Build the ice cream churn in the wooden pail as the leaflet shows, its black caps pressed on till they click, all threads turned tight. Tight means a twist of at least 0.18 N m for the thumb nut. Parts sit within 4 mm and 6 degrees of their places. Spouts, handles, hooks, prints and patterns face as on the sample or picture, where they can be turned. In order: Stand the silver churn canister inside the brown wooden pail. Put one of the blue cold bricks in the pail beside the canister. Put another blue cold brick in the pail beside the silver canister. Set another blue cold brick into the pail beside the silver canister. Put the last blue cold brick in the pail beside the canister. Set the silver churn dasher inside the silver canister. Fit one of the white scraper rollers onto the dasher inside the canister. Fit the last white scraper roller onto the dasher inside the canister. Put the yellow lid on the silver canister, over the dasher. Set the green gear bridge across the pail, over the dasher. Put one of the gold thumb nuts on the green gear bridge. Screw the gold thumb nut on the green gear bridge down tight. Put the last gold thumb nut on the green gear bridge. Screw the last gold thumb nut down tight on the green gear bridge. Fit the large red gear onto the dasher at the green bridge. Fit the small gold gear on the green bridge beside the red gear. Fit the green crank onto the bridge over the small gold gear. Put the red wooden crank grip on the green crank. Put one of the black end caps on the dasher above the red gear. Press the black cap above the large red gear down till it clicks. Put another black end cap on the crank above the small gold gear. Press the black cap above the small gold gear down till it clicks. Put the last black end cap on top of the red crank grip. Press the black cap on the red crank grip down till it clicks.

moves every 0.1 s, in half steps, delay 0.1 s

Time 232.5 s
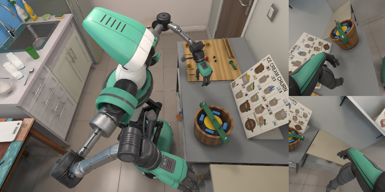C553 R505641277500600500595500468096t515488623i521606624m504606625r487607622l472604602e417646281 L565710426499600500455500589041t515481624i524425625m506425625r490460566l478461559e513657519

L497514569500540500500
L495514571500540500500
L495514571500542500500
L497514572500542500500e479508504
L498514571501542501500e484508502
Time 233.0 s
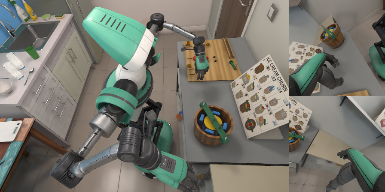C553 R505641277500600500595500468096t515488623i521606624m504606625r487607622l472604602e417646281 L564714444500600500488501599041t515481624i524425625m506425625r490460566l478461559e502659522

L498514571501540501500e490508502
L497512569500540500500
L495516571500540500500
L497514572501540501500
L498514571501540501500
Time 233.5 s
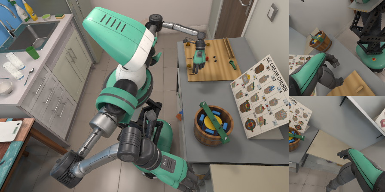C553 R505641277500600500595500468096t515488623i521606624m504606625r487607622l472604602e417646281 L562718462500600499522501597041t515481624i524425625m506425625r490460566l478461559e499660523

L498514571501542501500
L497516569500542500500
L498516571501540499500
L498518571503540500500
L497522572501540501500
